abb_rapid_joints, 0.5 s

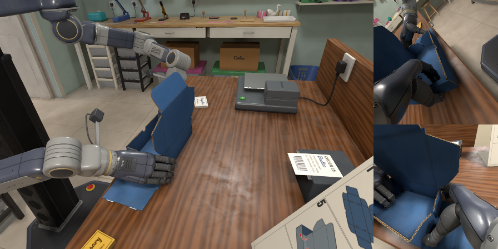R joints 72 26 -84 104 53 -55 28, 483 -84 29, -1 71 -71, 100 1 0, 96, tips 12 -17 119, 22 112 118, 5 103 124, -12 110 120, -28 110 98. L joints 43 71 -91 82 103 -65 -62, 476 103 21, 1 0 -100, 5 100 0, 34, tips 15 -20 125, 23 -69 125, 6 -69 125, -10 -42 68, -21 -40 57. Torso joints 480. Base. Camera 707 -505 448, -22 81 -54, 97 23 -4
T_ROB_R: MoveAbsJ [72.2,26.4,-83.8,103.6,52.9,-54.7,28.3], vmax, fine, tool0;
T_ROB_R: g_MoveTo 96.0;
T_ROB_R: Set_thumb [12.3,-16.9,118.7];
T_ROB_R: Set_index [22.4,112.4,117.6];
T_ROB_R: Set_middle [4.9,102.8,124.1];
T_ROB_R: Set_ring [-12.2,110.2,120.0];
T_ROB_R: Set_little [-28.0,109.9,98.1];
T_ROB_L: MoveAbsJ [43.5,70.9,-91.3,82.1,102.6,-65.1,-61.5], vmax, fine, tool0;
T_ROB_L: g_MoveTo 33.6;
T_ROB_L: Set_thumb [14.7,-20.4,125.1];
T_ROB_L: Set_index [23.4,-68.7,125.3];
T_ROB_L: Set_middle [6.2,-69.1,125.2];
T_ROB_L: Set_ring [-10.1,-41.9,68.4];
T_ROB_L: Set_little [-21.3,-40.4,56.9];
Set_torso [480.4];
Set_base [0.0,0.0,0.0];

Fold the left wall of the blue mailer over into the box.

T_ROB_R: MoveAbsJ [72.4,26.3,-83.9,103.8,52.8,-54.9,28.5], vmax, fine, tool0;
T_ROB_R: g_MoveTo 84.4;
T_ROB_R: Set_thumb [14.9,1.9,124.3];
T_ROB_R: Set_index [20.8,105.5,122.1];
T_ROB_R: Set_middle [4.1,96.6,126.3];
T_ROB_R: Set_ring [-12.5,106.0,121.7];
T_ROB_R: Set_little [-28.0,101.7,103.8];
T_ROB_L: MoveAbsJ [44.1,73.1,-90.3,83.2,104.9,-66.5,-60.1], vmax, fine, tool0;
T_ROB_L: g_MoveTo 18.0;
T_ROB_L: Set_thumb [15.5,-27.8,123.9];
T_ROB_L: Set_index [23.3,-68.8,125.3];
T_ROB_L: Set_middle [6.2,-69.3,125.2];
T_ROB_L: Set_ring [-10.3,-40.5,73.4];
T_ROB_L: Set_little [-21.3,-39.4,59.9];
